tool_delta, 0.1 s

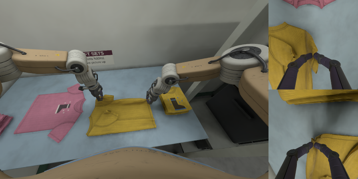R 97 556 341, -17 96 24, 12 26 -96, 0, tips 0 -8 146, 0 9 146. L -223 514 335, -2 99 16, -12 -16 98, 0, tips 0 8 146, 0 -8 146. Base. Head 0 52. Camera 619, 0 79 61, 100 0 0

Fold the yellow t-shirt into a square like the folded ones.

R500507494507500499501t500528483i500464476 L500478489496499500501t500474485i500535476 B500500500
